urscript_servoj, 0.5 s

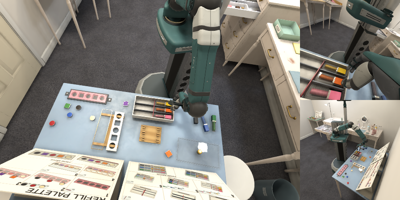R joints -80 57 80 77 -150, 171 448 872, 29 -7 -95, -56 -82 -11, 33, tips 14 23 125, 21 70 126, 4 71 125. Torso joints 679. Base. Camera 440 758 1599, -19 -44 -88, -97 24 9
servoj([-1.3931, 0.9979, 1.3987, 1.3389, -2.6153])
rq_move(168)
set_thumb([0.014, 0.023, 0.125])
set_index([0.021, 0.070, 0.126])
set_middle([0.004, 0.071, 0.125])
set_torso([0.679])
set_base([0.000, 0.000, 0.0000])

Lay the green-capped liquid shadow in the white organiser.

servoj([-1.5253, 0.8371, 1.6673, 1.0041, -2.2406])
rq_move(167)
set_thumb([0.015, 0.022, 0.125])
